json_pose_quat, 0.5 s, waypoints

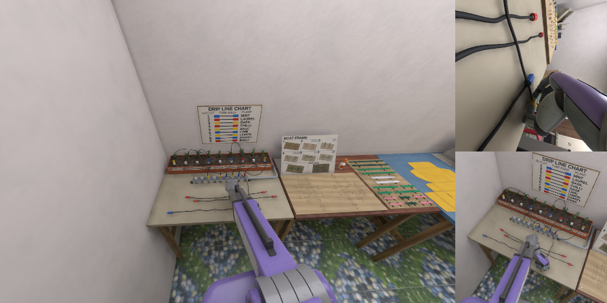R 440 -101 1, -64 4 -77, -8 -100 1, 0, tips 17 36 104, 18 64 105, 6 37 87, -8 31 78, -18 32 70. Base. Camera 38 151 893, 74 -17 -64, -23 -97 0
{"arm": {"position": [0.440, -0.101, 0.001], "rotation": [0.007, -0.939, 0.038, 0.341], "gripper": 0.000, "thumb": [0.017, 0.036, 0.104], "index": [0.018, 0.064, 0.105], "middle": [0.006, 0.037, 0.087], "ring": [-0.008, 0.031, 0.078], "little": [-0.018, 0.032, 0.070]}, "base": [0.000, 0.000, 0.000]}

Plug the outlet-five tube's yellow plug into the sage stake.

{"arm": {"position": [0.440, -0.099, -0.002], "rotation": [0.010, -0.939, 0.033, 0.341], "thumb": [0.021, 0.059, 0.089], "index": [0.023, 0.042, 0.090], "middle": [0.006, 0.033, 0.079], "ring": [-0.008, 0.029, 0.072], "little": [-0.016, 0.031, 0.064]}}
